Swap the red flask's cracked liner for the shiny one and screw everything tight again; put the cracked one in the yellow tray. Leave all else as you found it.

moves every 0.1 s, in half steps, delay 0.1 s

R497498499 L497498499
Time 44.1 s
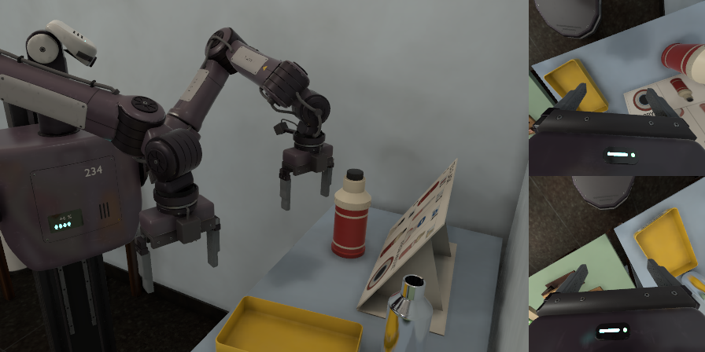C523 R469614408500600500579500561110e386527419 L528613479500600500580500561110e480537538

R497496499 L497496499
R497492502e504494500 L497490502e503492498
R497482502e504484500 L497482502e503484498
R496474500e504476500 L496474500e503474498
R496468500e504470500 L496468500e502468496
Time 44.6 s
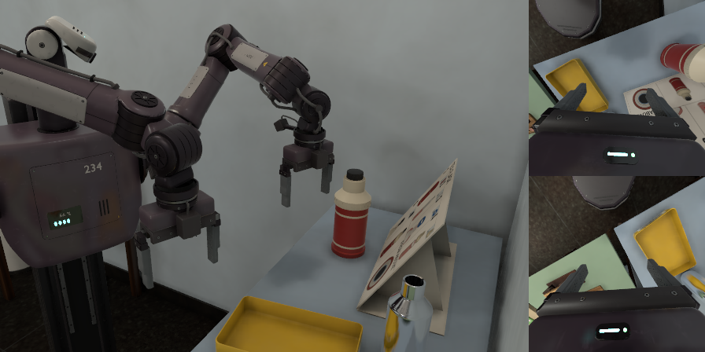C523 R469611408500600500579500561110e386524419 L528610479500600500579500561110e480533538

R497462499e504466500 L497460499e502462496
R498454501e504462500 L498452501e501458495
R498448501e502460503 L498446501e499454494
R496450500e502460503 L496450500e500458496
R496458500e504462500 L496458500e502460496
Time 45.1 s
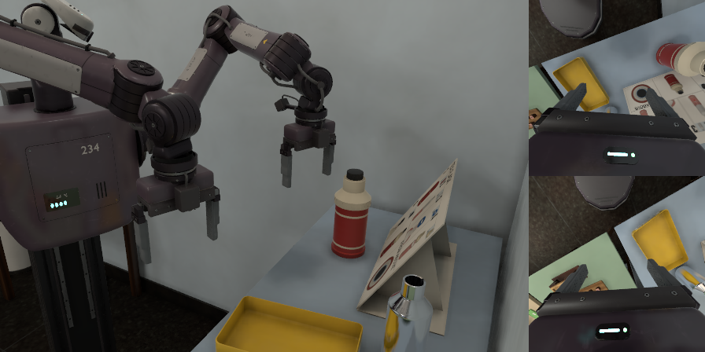C523 R470599408500600500579500561110e386515419 L528598479500600500580500561110e479524538

R496462500e506462499 L496460500e505460497
R498460501e506462499 L498460501e505460497
R497458499e504462500 L498458501e502460496
R496460500e504462500 L497460502e502460496
R496460500e504462500 L496458500e502460496
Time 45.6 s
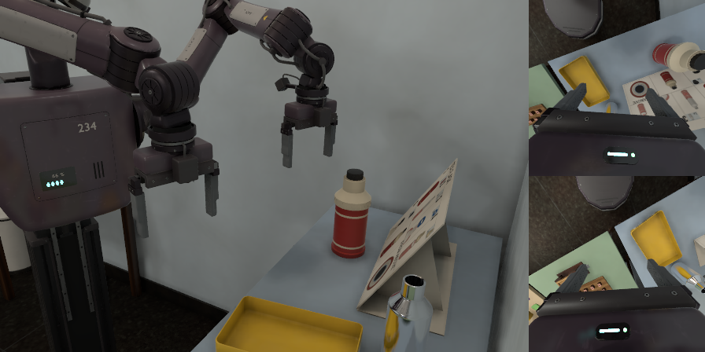C523 R470587408500600500579500561110e386501419 L528586479500600500580500561110e479510538

R497460502e506462499 L496458500e503460498
R497458502e504462500 L496458500e502460496
R496458500e504464500 L496460500e502460496
R497460499e504464500 L498460501e504462495
R497462499e506464499 L498460501e505462497
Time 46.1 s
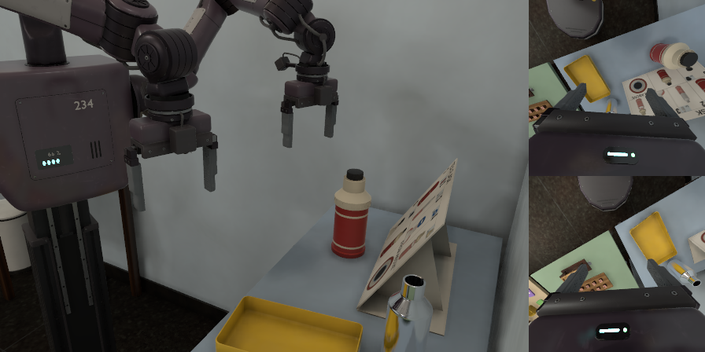C523 R469577408500600500579500561110e386492419 L528576479500600500580500561110e479501538

R496460500e504462500 L496458500e502460496
R497458502e504462500 L496458500e502460496
R497456502e504462500 L496456500e502460496
R496460500e504462500 L496458500e505460497
R496460500e504462500 L496460500e504460495
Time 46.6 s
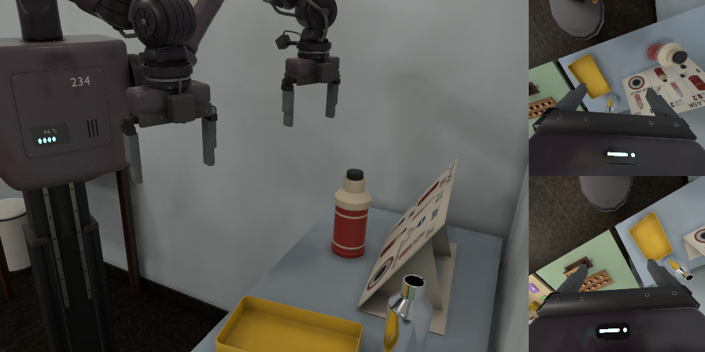C523 R469565408500600500579500561110e386479419 L528564479500600500580500561110e479488538

R496458500e504462500 L497458502e502460496
R497458499e504462500 L498458501e502460496
R498458501e507462500 L497458499e504460495
R497462502e506462499 L496460500e505460497
R496458500e504462500 L496458500e502458496
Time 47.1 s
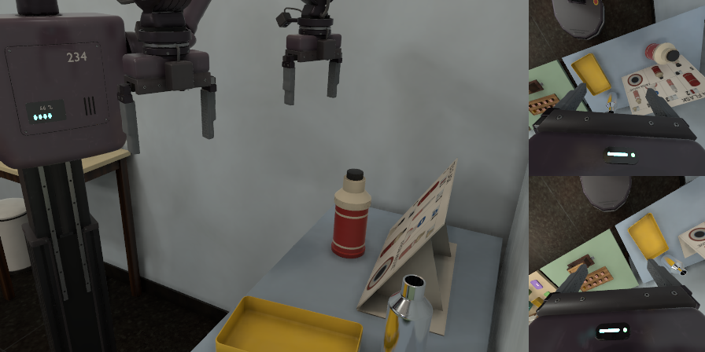C523 R470554408500600500579500561110e386467419 L528552479500600500580500561110e479477538

R496458500e504462500 L497458502e502460496
R496458500e504462500 L497458502e502460496
R496460500e506462499 L496458500e504460495
R496460500e506462499 L496460500e505460497
R497466502e508464498 L496466500e506462499
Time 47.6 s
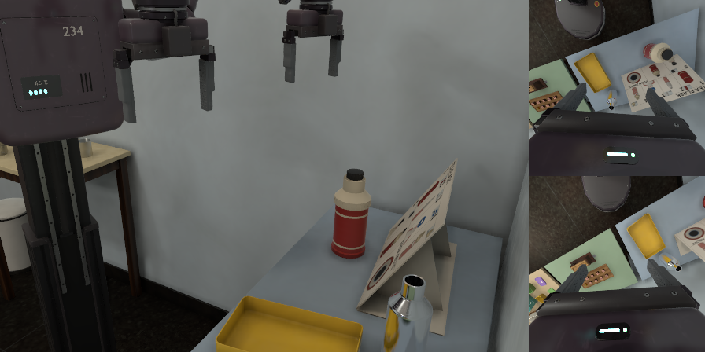C523 R469543408500600500579500561110e386458419 L528542479500600500580500561110e479468538

R497472502e510466497 L496472500e508466498
R496480500e508478498 L497478499e506476499
R497488499e504490500 L498486501e504488495
L496494500
hold
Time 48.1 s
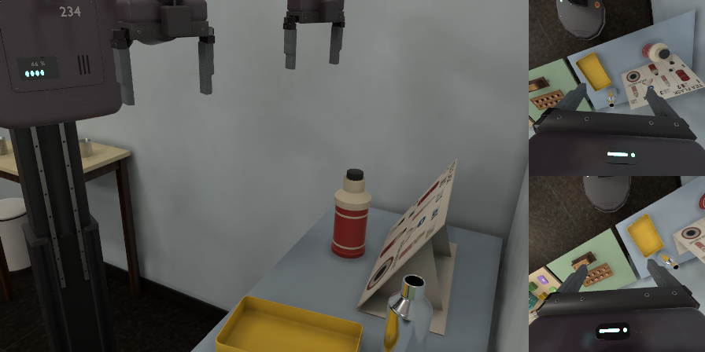C523 R470538408500600500579500561110e387451419 L528537479500600500579500561110e480460538

hold
hold
B500500501
B501501507
B503504515
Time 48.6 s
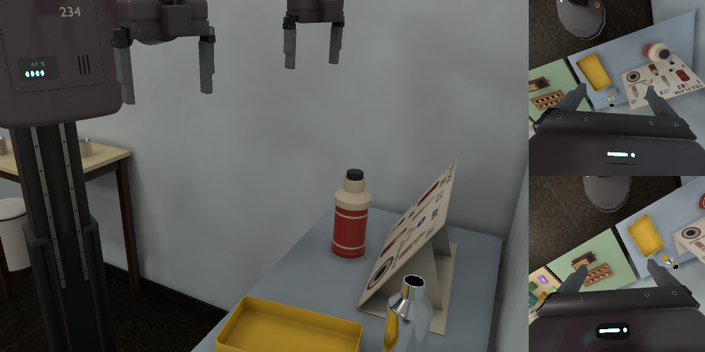C523 R470538408500600500579500561110e387451419 L528537480500600500579500561110e480460539

B505506524
L502500503 B506508533
B507509541
B508511548
B510513554
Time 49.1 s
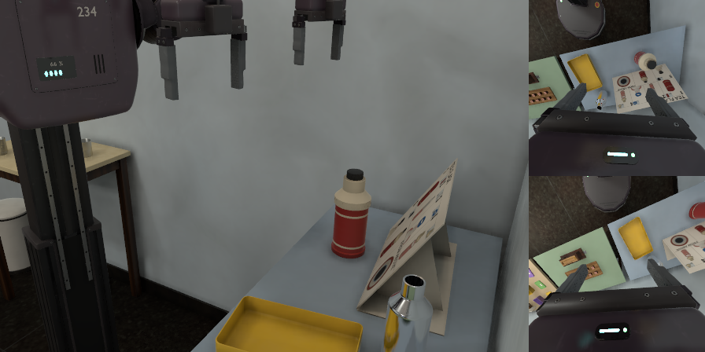C523 R486538420500600500570500572110e402451420 L534537499500600500570500571110e477460551

B511515561
B511516567
B512517571
B513517574
B513518577
